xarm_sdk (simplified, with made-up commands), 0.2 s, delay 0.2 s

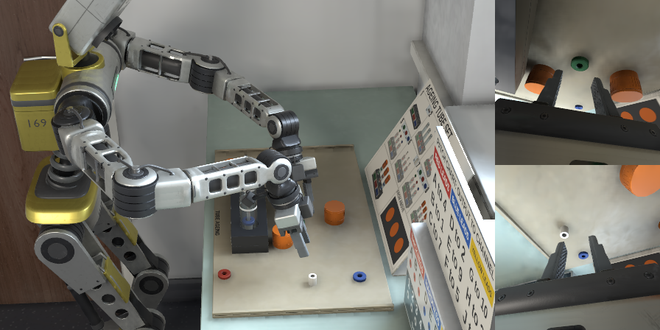R 530 -377 91, 29 -4 -95, 14 99 0, 36. L 535 -197 48, 15 -46 -87, 95 31 0, 47. Base. Camera 408 -1764 1214, 0 84 -55, 100 -3 -3
right.set_servo_cartesian([529.8, -377.1, 91.5, 179.9, 17.3, 172.0])
right.set_gripper_position(276)
left.set_servo_cartesian([535.0, -196.8, 47.8, -179.7, 29.0, 108.3])
left.set_gripper_position(359)
base.move(0.0, 0.0, 0.0)

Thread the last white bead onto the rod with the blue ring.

right.set_servo_cartesian([547.8, -409.6, 54.9, 179.8, 17.1, 171.0])
left.set_servo_cartesian([535.3, -196.6, 48.2, -179.7, 28.9, 108.3])
base.move(0.1, 0.0, 0.0)
